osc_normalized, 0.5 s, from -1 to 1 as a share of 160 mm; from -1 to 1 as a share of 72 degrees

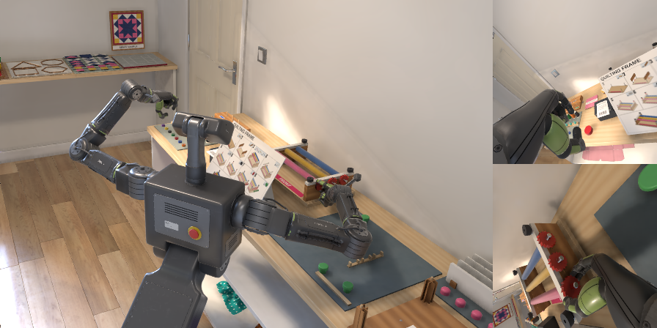R 608 -266 888, 59 81 0, 43 -32 -85, 39, tips 15 19 124, 24 73 125, 7 73 125, -10 43 56, -22 42 51. L 440 359 1136, 40 -12 -91, -88 24 -42, 16, tips 17 -26 107, 17 -69 108, 6 -44 74, -10 -40 66, -22 -39 60. Base. Camera -1182 -676 1857, 83 35 -44, 41 -91 6

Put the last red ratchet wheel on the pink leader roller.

[0.000, 0.000, 0.000, 0.000, 0.000, 0.000, 0.04, -0.011, -0.150, 0.026, 0.009, 0.094, 0.012, 0.003, 0.088, 0.018, 0.000, 0.000, 0.000, 0.000, 0.000, 0.000, 0.000, 0.000, 0.000, 0.000, 0.000, 0.000, 0.67, 0.000, 0.000, 0.000, 0.000, 0.000, 0.000, 0.000, 0.000, 0.000, 0.000, 0.000, 0.000, 0.000, 0.000, 0.000, 0.000, 0.000, 0.000]
